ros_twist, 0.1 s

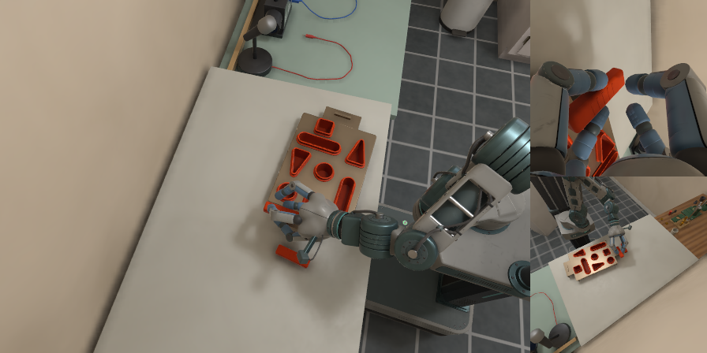R 579 220 114, 80 -19 -57, 22 -79 57, 37, tips 0 -30 157, 24 0 155, 0 26 155, -30 0 157. Base. Camera 522 534 961, 13 -41 -91, -95 -32 1

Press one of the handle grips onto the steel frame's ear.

twist: {linear: {x: 0.004, y: -0.014, z: -0.001}, angular: {x: 0.00, y: 0.00, z: 0.00}}
gripper: {position: 0.034}
thumb: {thumb_x: 0.000, thumb_y: 0.000, thumb_z: 0.000}
index: {index_x: 0.000, index_y: 0.000, index_z: 0.000}
middle: {middle_x: 0.000, middle_y: 0.000, middle_z: 0.000}
ring: {ring_x: 0.000, ring_y: 0.000, ring_z: 0.000}
cmd_vel: {linear: {x: 0.000, y: 0.000}, angular: {z: 0.00}}
